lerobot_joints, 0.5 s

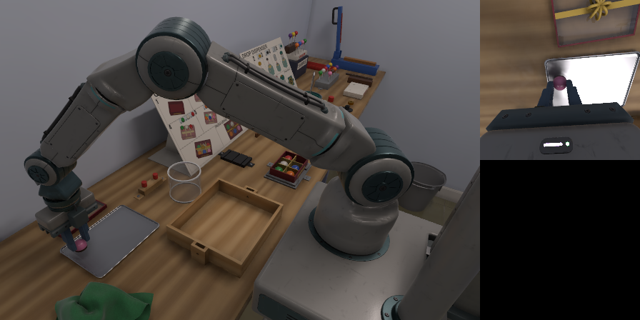R joints -30 57 -6 80 7 43 21, 604 269 44, 0 0 -100, 1 -100 0, 25. Torso joints 594. Base. Camera 50 521 636, 39 -73 -56, -86 -50 6
{"j1.pos": -29.9, "j2.pos": 57.4, "j3.pos": -5.8, "j4.pos": 79.8, "j5.pos": 7.4, "j6.pos": 43.1, "j7.pos": 21.0, "grip.pos": 23, "t1.pos": 593.7, "forward.pos": 0.0, "left.pos": 0.0, "turn_left.pos": 0.0}

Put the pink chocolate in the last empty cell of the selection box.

{"j1.pos": -28.5, "j2.pos": 47.1, "j3.pos": -6.3, "j4.pos": 86.3, "j5.pos": 6.5, "j6.pos": 47.1, "j7.pos": 19.3, "grip.pos": 22, "t1.pos": 593.7, "forward.pos": 0.0, "left.pos": 0.0, "turn_left.pos": 0.0}
